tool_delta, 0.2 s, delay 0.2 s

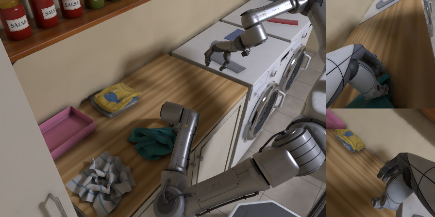R 236 711 1093, -19 98 9, -87 -21 44, 49, tips 13 18 134, 25 83 135, 7 83 135, -11 84 132. L 55 898 872, 0 100 4, -10 4 -99, 33, tips 15 -27 134, 25 -75 135, 6 -77 135, -11 -74 132. Base. Camera 915, 0 67 75, 100 0 0

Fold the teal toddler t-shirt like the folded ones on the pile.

R500500500500500500501t500500500i500500500m500500500r500500500 L499503503499500500490t500498501i500504500m500504500r500503500 B500500500
